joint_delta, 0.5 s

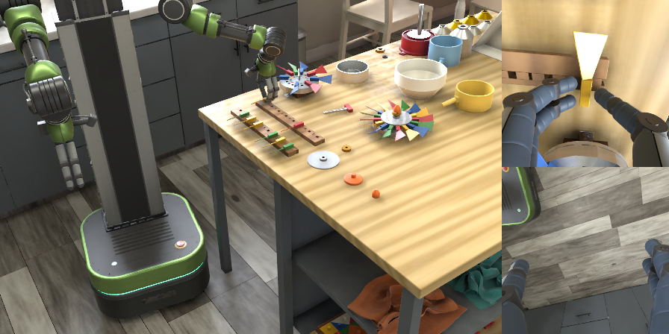R joints -4 55 20 3 -115 5, 659 -171 1046, 0 0 -100, 100 0 0, 126, tips 0 -75 146, 12 74 147, -12 74 147. L joints 67 0 72 -31 -95 -53, 156 533 837, 4 1 -100, -98 -19 -4, 19, tips 0 19 146, 12 -18 147, -12 -18 147. Torso joints 837. Base. Camera 1911 -129 1810, -78 26 -56, 35 93 -6

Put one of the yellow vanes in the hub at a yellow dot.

L500499500500500501489t500494500i500504500m500504500 B500500500
